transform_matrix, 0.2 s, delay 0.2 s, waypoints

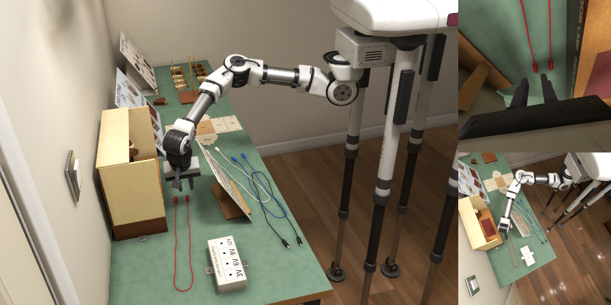R 797 156 890, -1 -33 -94, 100 6 -3, 26. Base. Camera 697 1276 1680, -4 -86 -52, -99 9 -7
matrix: -0.071 0.997 -0.011 0.797 0.940 0.063 -0.335 0.156 -0.333 -0.034 -0.942 0.890; gripper: 0.026
base: 0.000 0.000 0.000

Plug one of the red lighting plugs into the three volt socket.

matrix: -0.057 0.998 0.016 0.797 0.937 0.059 -0.345 0.155 -0.346 -0.005 -0.938 0.880
base: 0.000 -0.001 0.000
